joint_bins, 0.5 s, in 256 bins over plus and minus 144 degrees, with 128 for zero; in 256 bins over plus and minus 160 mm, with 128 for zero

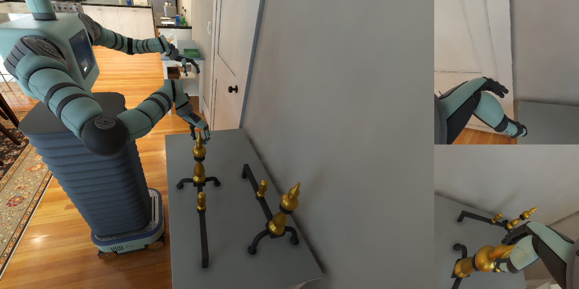R joints 46 61 -53 117 76 -118 138, 455 -285 1081, 0 0 -100, 77 -64 0, 29, tips 11 18 104, 18 60 105, 3 59 105. L joints 32 58 -31 122 55 -79 124, 501 202 1158, 32 -56 -76, -87 -50 0, 69, tips 13 1 104, 18 -81 106, 3 -80 106. Torso joints 425. Base. Camera 350 -865 1552, 22 73 -64, 97 -24 6

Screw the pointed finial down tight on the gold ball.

121 139 133 127 124 175 60 120 129 125 128 128 131 128 128 131 128 128 128 128 128 128 128 128 220 128 128 128 128 128 128 128 128 128 128 128 128 128
